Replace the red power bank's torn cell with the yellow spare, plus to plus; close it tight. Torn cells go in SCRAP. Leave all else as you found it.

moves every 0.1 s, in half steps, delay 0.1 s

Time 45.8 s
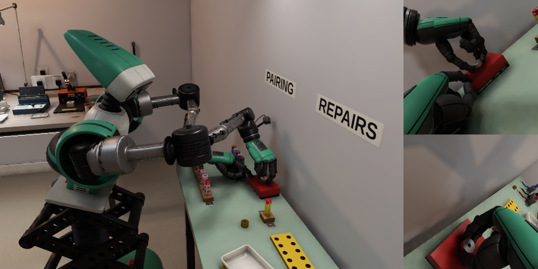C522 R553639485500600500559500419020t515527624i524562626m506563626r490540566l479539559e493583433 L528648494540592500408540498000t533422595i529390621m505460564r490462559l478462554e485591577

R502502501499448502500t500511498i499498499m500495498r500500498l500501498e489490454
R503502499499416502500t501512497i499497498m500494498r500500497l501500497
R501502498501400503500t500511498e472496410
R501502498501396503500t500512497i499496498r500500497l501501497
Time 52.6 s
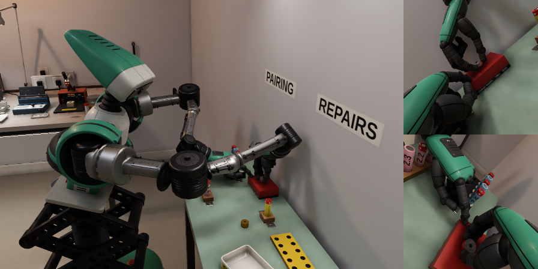C522 R551638484500600501469500595016t515531624i524560625m506563625r490542556l478542551e491596419 L528648494540592500408540498000t533422595i529390622m505460564r490462559l478462554e485591577

R500498500499500502500 Li500509502
hold
hold
R502498501500506500500t500512497i499496499
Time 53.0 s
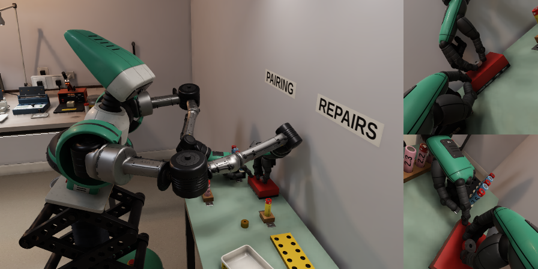C522 R551638484500600500469500595016t515531624i524559625m506563625r490543556l478542551e491596420 L528648494540592500408540498000t533422595i529390621m505460564r490462559l478462554e485591577

R503498503500514500500t500505499i500499500m500497499 Li499510503
R503500503500528500500t501500500i500501500m500501500
R504500502500544500500t501499500 Li499510504
R503502499498568499500t501499500i500502500m500502500
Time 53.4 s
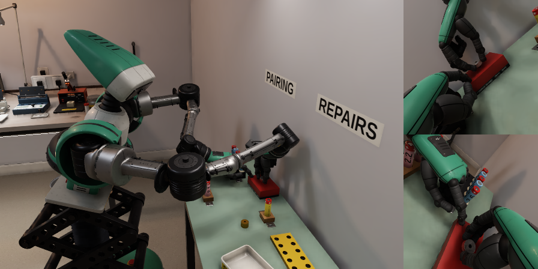C522 R551638484499600500484500599018t514529625i524560625m506564625r490543556l478542551e490597417 L528648494540592500408540498000t533422595i529390621m505460564r490462559l478462554e485591577

R503504499498590499500t500498500i500502500m500502500e466482432
R504504500499596497500t500496500i500505500m500505500
R504502500499594497500t500496500i500508500m500505500r500499502l500500503
R504502500501594498500i499507500m500503500r500498506l501498505 Li500510503
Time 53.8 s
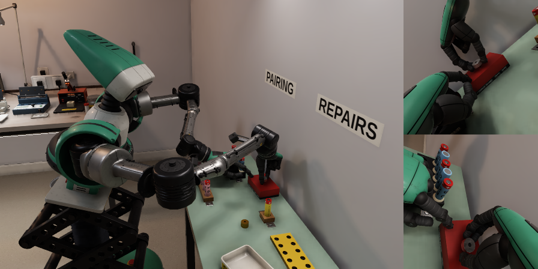C522 R552638484500600499547501589025t515526625i524564625m506568626r490543556l478542551e484593404 L528648494540592500408540498000t533422595i529390621m505460564r490462559l478462554e485591577

R502502501501594498500i500504500r500498504l501497505e492462494
R502502501501596498500r500498506l501498505
R504500500499600497500i500499500m501500500r500499505l500500503
R504500500499602497500l500500502e525474549
